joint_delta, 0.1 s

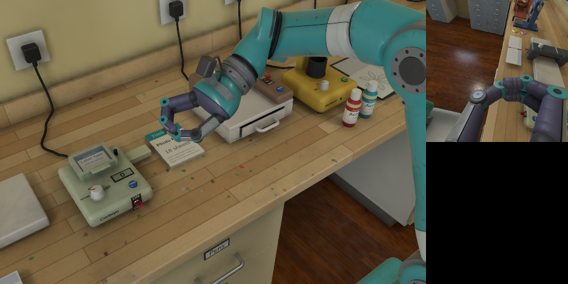R joints -1 18 98 32 101 -68, 409 204 273, -11 89 -45, 97 20 17, 0, tips 0 23 103, 10 13 100, -10 13 100. Torso joints 533. Camera -12 435 702, 61 -44 -66, -58 -81 0

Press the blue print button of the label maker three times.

R496518559654343525500t500480516i500499491m500499491
